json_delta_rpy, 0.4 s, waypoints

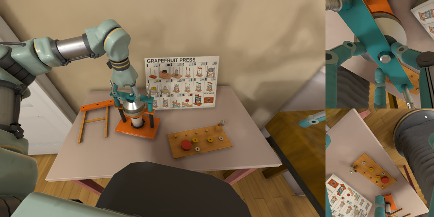R 333 -370 340, 0 0 -100, -64 77 0, 142, tips 0 -82 147, 71 41 147, -71 41 147. L 483 233 228, 9 1 -100, 100 -4 9, 42, tips 0 27 150, 26 -15 147, -27 -14 147. Base. Camera 103 15 599, 67 14 -73, 20 -98 0

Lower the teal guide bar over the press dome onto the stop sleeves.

{"right": {"position": {"x": 0.1, "y": -0.1, "z": 0.0}}, "left": {"position": {"x": 0.0, "y": 0.2, "z": -3.9}, "rotation": {"roll": 0.0, "pitch": -0.1, "yaw": 0.0}, "grip": 0.19, "thumb": {"thumb_x": 0.0, "thumb_y": -6.3, "thumb_z": -1.7}, "index": {"index_x": -1.3, "index_y": 2.5, "index_z": -0.7}, "middle": {"middle_x": 1.6, "middle_y": 2.7, "middle_z": -0.8}}, "base": {"forward": 0.0, "left": 0.1, "turn_left": 0.0}}
